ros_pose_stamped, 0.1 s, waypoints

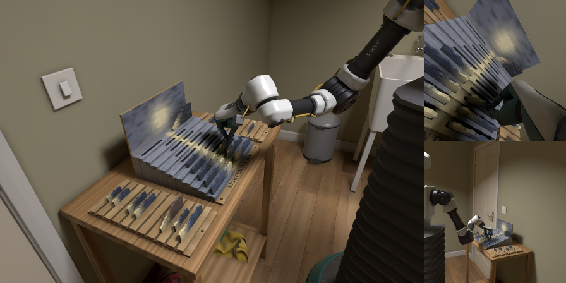R 374 -489 929, -19 -20 -96, 44 -89 10, 0, tips 15 40 124, 16 55 126, 7 45 64, -10 42 58, -22 41 52. Base. Camera 800 117 1354, -44 -73 -52, -84 54 -6
pose: {position: {x: 0.3739, y: -0.4887, z: 0.9285}, orientation: {x: 0.966, y: 0.218, z: -0.115, w: 0.078}}
gripper: {position: 0.0000}
thumb: {thumb_x: 0.0149, thumb_y: 0.0398, thumb_z: 0.1245}
index: {index_x: 0.0161, index_y: 0.0551, index_z: 0.1256}
middle: {middle_x: 0.0066, middle_y: 0.0450, middle_z: 0.0643}
ring: {ring_x: -0.0104, ring_y: 0.0416, ring_z: 0.0579}
little: {little_x: -0.0218, little_y: 0.0409, little_z: 0.0523}
base: {forward: 0.0000, left: 0.0000, turn_left: 0.000}

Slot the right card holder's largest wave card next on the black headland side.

pose: {position: {x: 0.3757, y: -0.4870, z: 0.9215}, orientation: {x: 0.966, y: 0.218, z: -0.115, w: 0.078}}
thumb: {thumb_x: 0.0159, thumb_y: 0.0490, thumb_z: 0.1217}
index: {index_x: 0.0172, index_y: 0.0470, index_z: 0.1227}
middle: {middle_x: 0.0066, middle_y: 0.0449, middle_z: 0.0641}
ring: {ring_x: -0.0106, ring_y: 0.0417, ring_z: 0.0578}
little: {little_x: -0.0211, little_y: 0.0401, little_z: 0.0528}
base: {forward: 0.0002, left: 0.0000, turn_left: 0.000}
